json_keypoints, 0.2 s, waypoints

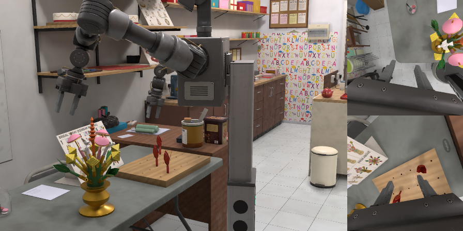R 460 -634 291, 20 6 -98, -55 -82 -16, 63. L 535 339 498, 29 17 -94, -57 -76 -31, 51. Base. Camera -199 1750 769, 21 -96 -19, -98 -21 -2
{"right": {"points": [436.0, -641.7, 408.0, 482.6, -600.1, 297.5, 436.7, -668.1, 283.8]}, "left": {"points": [501.0, 318.8, 611.3, 515.0, 312.2, 487.2, 555.5, 365.7, 509.0]}, "base": [0.0, 0.0, 0.000]}

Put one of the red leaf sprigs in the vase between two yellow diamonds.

{"right": {"points": [436.9, -640.8, 408.4, 483.3, -598.6, 298.0, 438.0, -667.0, 284.2]}, "left": {"points": [500.5, 319.6, 611.2, 514.8, 312.6, 487.1, 555.6, 366.0, 508.9]}, "base": [0.0, 0.0, -0.108]}
